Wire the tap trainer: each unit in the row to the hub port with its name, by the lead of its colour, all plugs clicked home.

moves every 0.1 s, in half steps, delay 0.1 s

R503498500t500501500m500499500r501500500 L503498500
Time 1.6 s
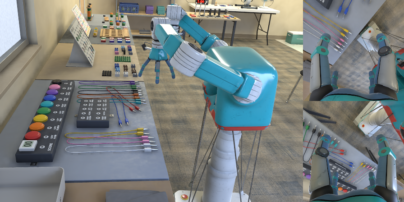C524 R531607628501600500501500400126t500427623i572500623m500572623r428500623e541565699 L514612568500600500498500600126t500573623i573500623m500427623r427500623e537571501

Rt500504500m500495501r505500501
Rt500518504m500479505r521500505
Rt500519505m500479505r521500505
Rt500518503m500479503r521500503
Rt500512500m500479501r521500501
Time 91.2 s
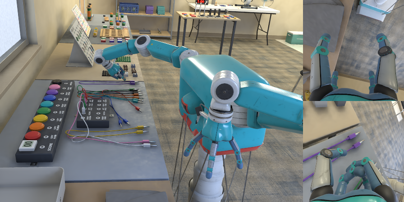C524 R467669705563571532546500411030t500471620i488500596m500515623r517500576e499605670 L552620427500600500530500596126t500573623i573500623m500427623r427500623e622582416

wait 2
Rt500505500
Rt500505501
Rt500504502
hold
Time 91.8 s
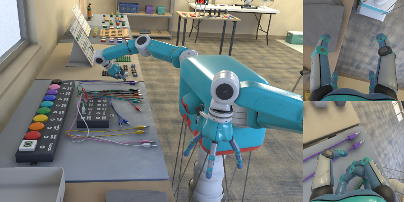C524 R467669705563571532546500411026t500475621i488500596m500515623r517500576e499605670 L552620427500600500530500595126t500573623i573500623m500427623r427500623e622582416

hold
hold
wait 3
R525506511
R551516523500502500500
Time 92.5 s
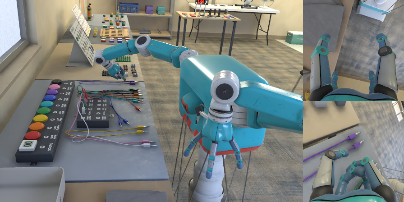C524 R467669705563571532546500411025t500476622i488500596m500515623r517500576e499605670 L552620427500600500530500595126t500573623i573500623m500427623r427500623e622582416

R563520528
R558520525
R536518514
R512518505
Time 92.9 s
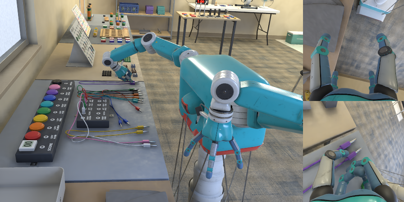C524 R479674711563571532545500411025t500476622i488500596m500515623r517500576e507602678 L552620427500600500530500596126t500573623i573500623m500427623r427500623e622582416

R502514496
R501508492
R500508494
R500508497
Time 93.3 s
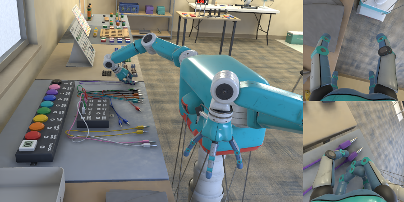C524 R480677710563571532545500411025t500476622i488500596m500515623r517500576e508603678 L552620427500600500530500595126t500573623i573500623m500427623r427500623e622582416

R500506500
hold
hold
hold
Rt500514501m500485493
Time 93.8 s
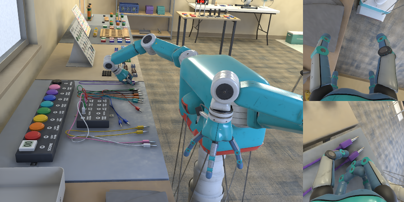C524 R480678710563571532545500411025t500476622i488500596m500515623r517500576e507604678 L552620427500600500530500596126t500573623i573500623m500427623r427500623e622582416

Rt500515501m500484493
Rt500516499m500485493
Rt500521493m500485491
Rt500527487m500484489
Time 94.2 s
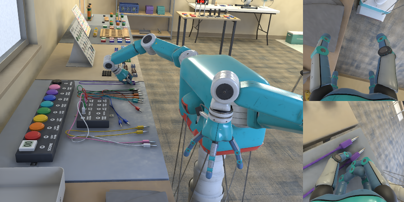C524 R480678710563571532545500411009t500485626i488500596m500508621r517500576e507604678 L552620427500600500530500596126t500573623i573500623m500427623r427500623e622582416

Rt500529483
Rt500528483
Rt500528482
Rt500524485
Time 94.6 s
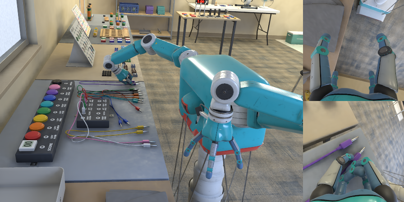C524 R480678710563571532545500411008t500492625i488500596m500514623r517500576e507604678 L552620427500600500530500596126t500573623i573500623m500427623r427500623e622582416

hold
hold
R500466497
R498432488500500503500
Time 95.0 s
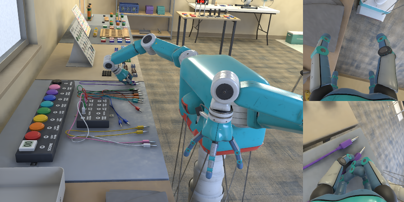C524 R480678710563571532545500411008t500494625i488500596m500515623r517500576e507604678 L552620427500600500530500596126t500573623i573500623m500427623r427500623e622582416

R490418467498502507500
R482424442495502512500e521450506
R472442421491502518500
R469462408489504525500
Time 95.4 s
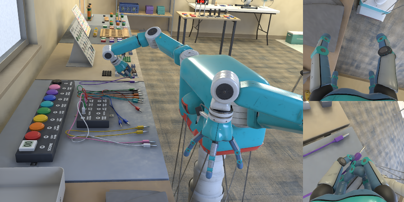C524 R477662701559576529544500410008t500494625i488500596m500516624r517500576e512595680 L552620427500600500530500596126t500573623i573500623m500427623r427500623e622582416

R467472402489504530500
R467474402487504534500
R467474399487504534500
R467474399487504534500
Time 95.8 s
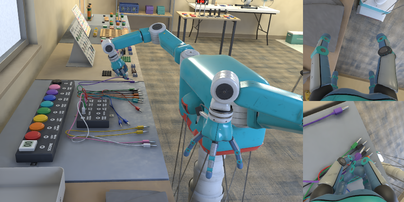C524 R469657679540589520541502409008t500495625i488500596m500516624r517500576e516589681 L552620427500600500530500596126t500573623i573500623m500427623r427500623e622582416

R468476401489506536500
R468476401490506535500
R468476401491504536500
R466476401491504536500e494486492
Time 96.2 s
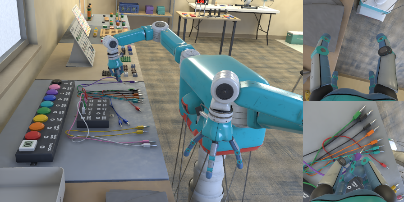C524 R462652657517598512537505407008t500495625i488500596m500516624r517500576e518587682 L552620427500600500530500595126t500573623i573500623m500427623r427500623e622582416

R468476401493506535500
R469476398494506536500
R468478401495506538500
R467478399495506538500
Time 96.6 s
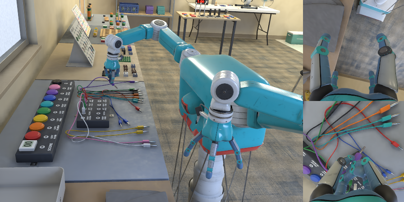C524 R455648635490599507532509406008t500495625i488500596m500516624r517500576e516584680 L552620427500600500530500595126t500573623i573500623m500427623r427500623e622582416

R467476399496506535500
R467476399497506537500e454490461
R468478401498508538500
R469478398498508538500
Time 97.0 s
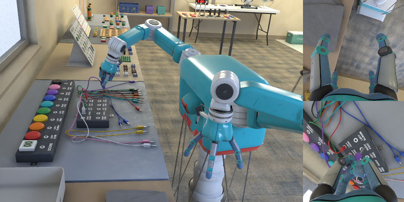C524 R448643614464593505525515404008t500495625i488500596m500516624r517500576e507583673 L552620427500600500530500596126t500573623i573500623m500427623r427500623e622582416

R469478398500508537500
R467480399500508537500
R467480399500508534500
R468482401500508531500
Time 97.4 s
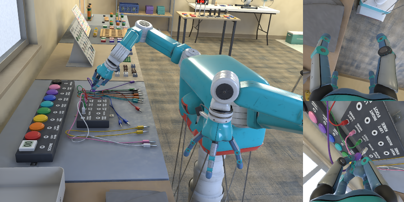C524 R441639592441580507514519403008t500495625i488500596m500516624r517500576e494583659 L552620427500600500530500596126t500573623i573500623m500427623r427500623e622582416

R471506407501506526500e448512405
R474534420501504520500e456522411
R484562450
R494574481501502504500
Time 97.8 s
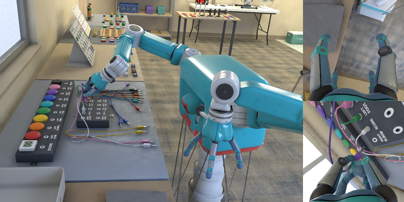C524 R435642573428569510507522403008t500495625i488500596m500517624r517500576e483586639 L552620427500600500530500596126t500573623i573500623m500427623r427500623e622582416

R506556500
R511528507
R512512505
R507506505
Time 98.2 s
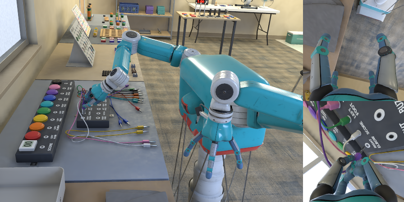C524 R436653572428568511506522403008t500495625i488500596m500517624r517500576e481593635 L552620427500600500530500596126t500573623i573500623m500427623r427500623e622582416

hold
R501498502
hold
R503498500
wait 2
R497502503486500499500
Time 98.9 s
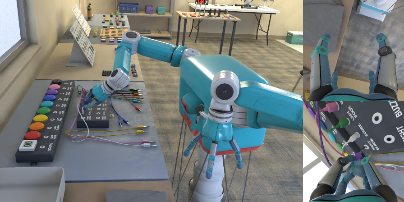C524 R436654573428568511506522403008t500495625i488500596m500517624r517500576e481593635 L552620427500600500530500596126t500573623i573500623m500427623r427500623e622582416

R493508504475500498500
R490512503480500498500
R490512498
R492508494
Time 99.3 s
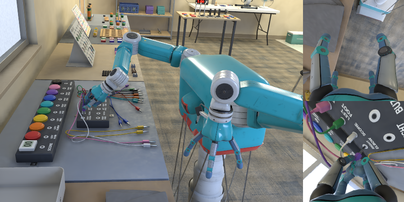C524 R435656573429570503506510401008t500495625i488500596m500517624r517500576e482596640 L552620427500600500530500595126t500573623i573500623m500427623r427500623e622582416

R496508495
R500508500
R503510500
R503508500
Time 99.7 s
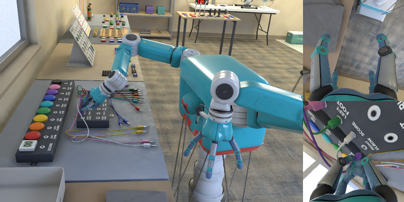C524 R433659572429570502506510401008t500495625i488500596m500517624r517500576e481597639 L552620427500600500530500595126t500573623i573500623m500427623r427500623e622582416

R501504502
R501502502
hold
hold
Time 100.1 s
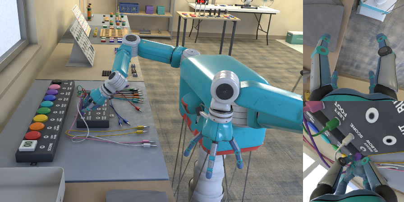C524 R434660572429570502506510401008t500495625i488500596m500517624r517500576e481598639 L552620427500600500530500596126t500573623i573500623m500427623r427500623e622582416

R505506503
R505510506
R500514503
R493516498
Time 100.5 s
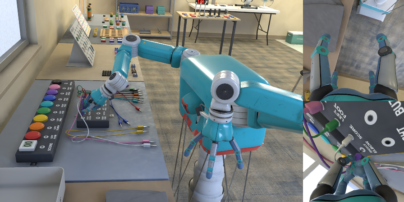C524 R434660573428570502506509401008t500495625i488500596m500517624r517500576e481599639 L552620427500600500530500596126t500573623i573500623m500427623r427500623e622582416

R493516498
R497516500
R503520503
R508522506
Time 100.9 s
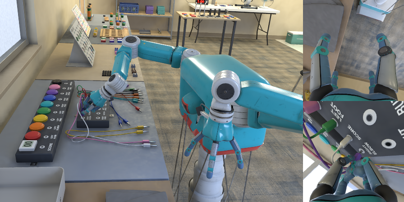C524 R433662572428569502506509401007t500495625i488500596m500516624r517500576e481600639 L553620427500600500530500596126t500573623i573500623m500427623r427500623e622582416

R506526508
R505528506
R500530503e497508490
R497526500
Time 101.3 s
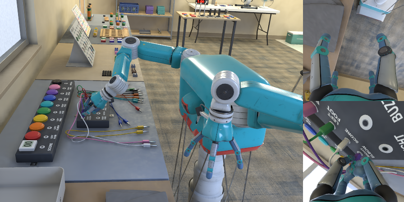C524 R434665573428569502506509401008t500496624i488500596m500517624r517500576e481601639 L552620427500600500530500596126t500573623i573500623m500427623r427500623e622582416

R498524501
R501528502
hold
hold
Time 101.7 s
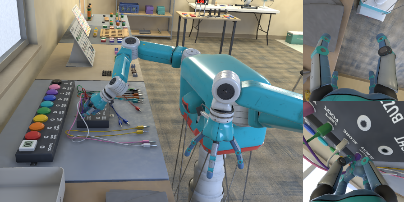C524 R434665572427569502506509401007t500495625i488500596m500516623r517500576e481601638 L553620427500600500530500596126t500573623i573500623m500427623r427500623e622581416

R500516503
R500506503
R501506502
R501506502
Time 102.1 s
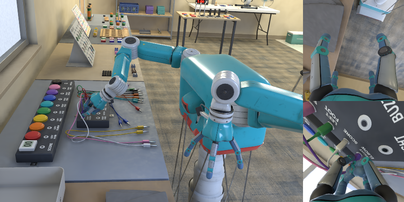C524 R434665572428570502506509401008t500495625i488500596m500516624r517500576e481601638 L552620427500600500530500596126t500573623i573500623m500427623r427500623e622581416

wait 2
Rt500482506m500498499
Rt500479504m500497499
Rt500484502m500496498
Rt500483500m500495498
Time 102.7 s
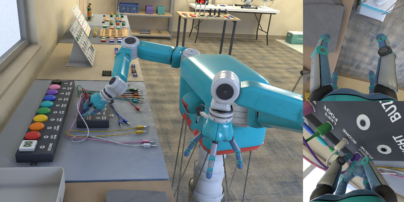C524 R434666572429570502507509401019t500484628i488500596m500516624r517500576e481601638 L552620427500600500530500596126t500573623i573500623m500427623r427500623e622581416

Rt500484499m500494497
Rt500492499m500493497
Rt500486498m500492497
Rt500485497
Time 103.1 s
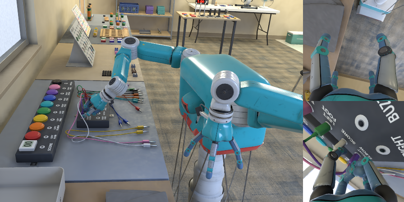C524 R434666572429570502507509401031t500470627i488500596m500515623r517500576e480601638 L552620426500600500530500595126t500573623i573500623m500427623r427500623e622581416

Rt500485497m500494498
Rt500488497m500495499
Rt500493498m500497500
Rm500499500
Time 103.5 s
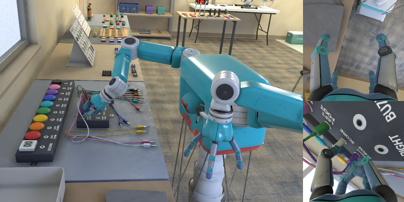C524 R434666571429570502507509401034t500465622i488500596m500513623r517500576e480601638 L552620426500600500530500595126t500573623i573500623m500427623r427500623e622581416

R501494510t500494499m500500499
R524470503t500493499m500501498
R550442494t500493499
R565418487500496497500t500496499
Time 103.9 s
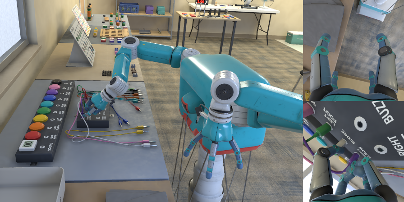C524 R436664572429570502506510401040t500461620i488500596m500515623r517500576e481600638 L552620427500600500530500595126t500573623i573500623m500427623r427500623e622581416

R563412494501492492500m500501501
R552424521500486482500
R540442550501482473500m500500501
R527470569504478471500
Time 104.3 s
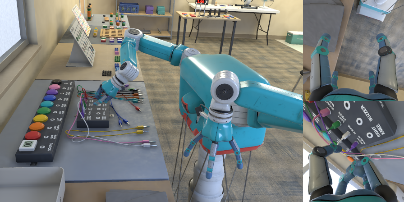C524 R449648572434575499513509401045t500457619i488500596m500515623r517500576e484590644 L552620426500600500530500596126t500573623i573500623m500427623r427500623e622581416

R518494577505476469500
R512508579505478469500
R511510577507478468500
R511510577510476468500
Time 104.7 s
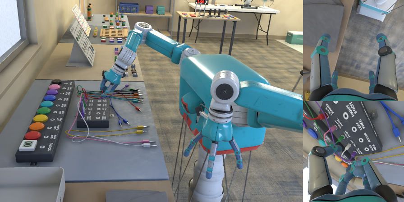C524 R453645588453588492530508405044t500457619i488500596m500515623r517500576e495585661 L552620427500600500530500595126t500573623i573500623m500427623r427500623e622581416

R511510577510476468500
R511510577511478470500e534498531
R512512576512478471500e528494521
R512512576515476471500
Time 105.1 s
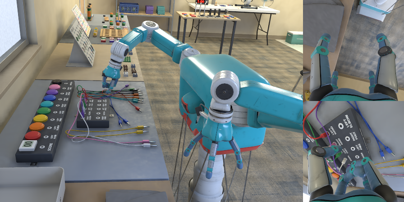C524 R456648604475597493547505412044t500457619i488500596m500515623r517500576e504585671 L552620427500600500530500595126t500573623i573500623m500427623r427500623e622581416

R512510576515476471500
R512512576518478472500
R512512576519478473500
R511512575519478473500
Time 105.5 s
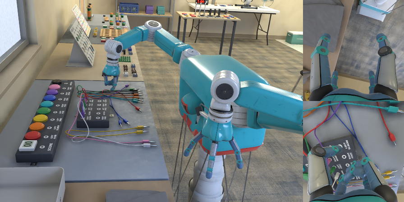C524 R458651621496600502562504422044t500457619i488500596m500515623r517500576e507585674 L552620427500600500530500596126t500573623i573500623m500427623r427500623e622582416

R511512575521478475500
R512514576522478476500
R514512575523478478500
R514512575523478478500
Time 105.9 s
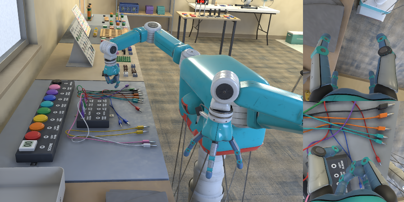C524 R460654638513598518575502433044t500457619i488500596m500515623r517500576e508587675 L552620427500600500530500595126t500573623i573500623m500427623r427500623e622582416

R512514573524478479500
R512514573526478481500e496504498
R515514574527478482500e496504498
R515512574528478484500e500508503
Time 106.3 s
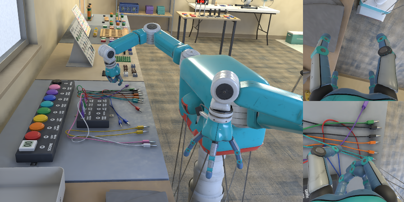C524 R463657654523590538585500447044t500457619i488500596m500515623r517500576e507589675 L552620427500600500530500595126t500573623i573500623m500427623r427500623e622582416

R516514578528478484500e505508506
R517520585528480487500
R518526589525482489500
R518536579518488493500
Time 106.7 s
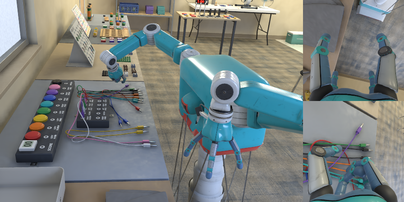C524 R466661672525577559592500461044t500457619i488500596m500515623r517500576e509590676 L552620427500600500530500595126t500573623i573500623m500427623r427500623e622582416

R515542564510494497500
R510530536
R506512516
R501502504
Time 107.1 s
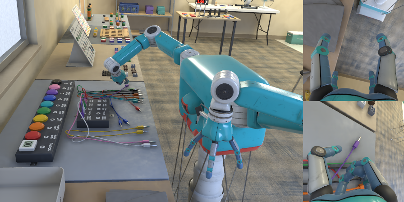C524 R468669686524570567594500466044t500457619i488500596m500515623r517500576e511593679 L552620427500600500530500596126t500573623i573500623m500427623r427500623e622582416

hold
hold
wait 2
Rt500495499
Rt500515503
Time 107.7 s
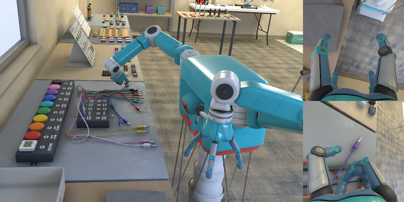C524 R468669686524570567594500467044t500457619i488500596m500515623r517500576e511593679 L552620427500600500530500596126t500573623i573500623m500427623r427500623e622582416

Rt500514504
Rt500515504
Rt500509501
hold
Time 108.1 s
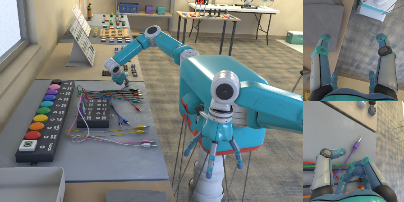C524 R468669686524571567594500467032t500469623i488500596m500515623r517500576e511593679 L552620427500600500530500596126t500573623i573500623m500427623r427500623e622582416

Rt500503500
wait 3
Rt500501499
hold
R504500505
R514508525500498500500t500501500
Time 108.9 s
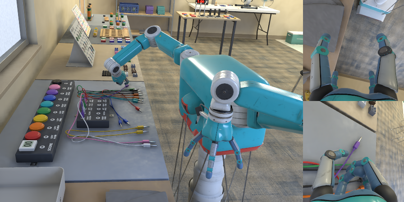C524 R468669686524571567594500467026t500476623i488500596m500515623r517500576e511593679 L552620427500600500530500596126t500573623i573500623m500427623r427500623e622582416

R525516547500496500500
R531520558500496500500
R528520555500496500500
R517518535
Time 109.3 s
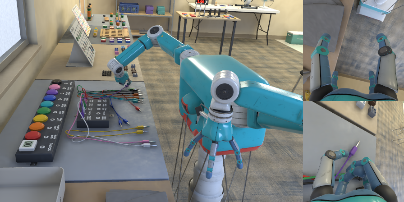C524 R472672694522571567595500468025t500476622i488500596m500515623r517500576e516593682 L552620427500600500530500596126t500573623i573500623m500427623r427500623e622582416

R506516513
R500514500
R502514499
R500510500
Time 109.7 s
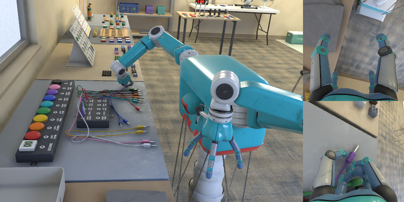C524 R474677699522571567595500469025t500477623i488500596m500515623r517500576e517594683 L552620427500600500530500595126t500573623i573500623m500427623r427500623e622582416

R500506500
R500502500
hold
hold
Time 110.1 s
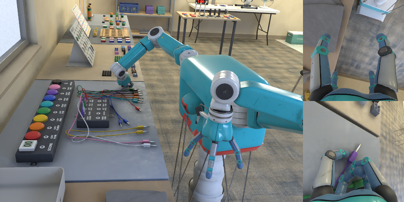C524 R474679699522570567595500469025t500477623i488500596m500515623r517500576e516595683 L552620427500600500530500596126t500573623i573500623m500427623r427500623e622582416

Rt500509500m500491499
Rt500515501m500484493
Rt500516500m500484492
Rt500515497m500484489
Rt500524490m500483489
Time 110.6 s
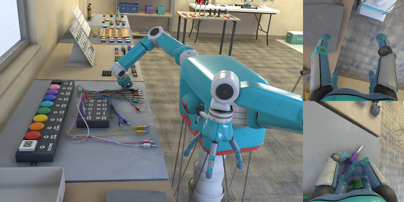C524 R474678699522571568595500469009t500485625i488500596m500508621r517500576e516595683 L552620427500600500530500596126t500573623i573500623m500427623r427500623e622582416

Rt500529483
Rm500483489
Rt500528482
Rt500527483
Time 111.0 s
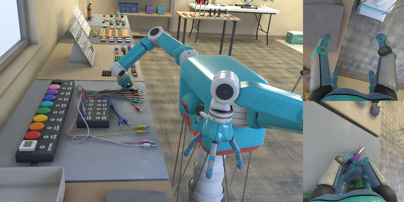C524 R474678699522570568595500469007t500491625i488500596m500512623r517500576e516595683 L552620427500600500530500596126t500573623i573500623m500427623r427500623e622582416

Rt500523485
hold
hold
R499466498498500501500
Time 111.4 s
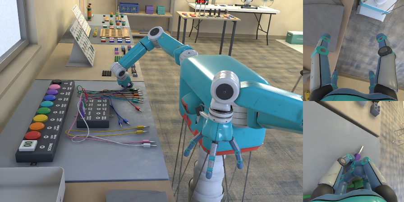C524 R474679699522570568595500469008t500495624i488500596m500516625r517500576e516595683 L552620427500600500530500596126t500573623i573500623m500427623r427500623e622582416

R492432494496500501500
R473414481488504505500
R453420469480508507500
R439440462472510510500
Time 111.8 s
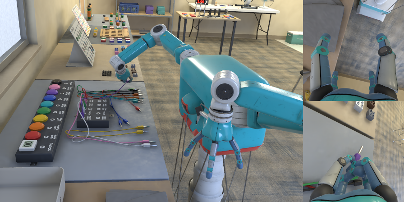C524 R472667697521574564595500468008t500496624i488500596m500517625r517500576e519591684 L552620427500600500530500596126t500573623i573500623m500427623r427500623e622582416

R435460461469512513500e476488484
R437470459468512514500e472492482
R437474459466512516500e473498484
R437476459467512517500e473500484
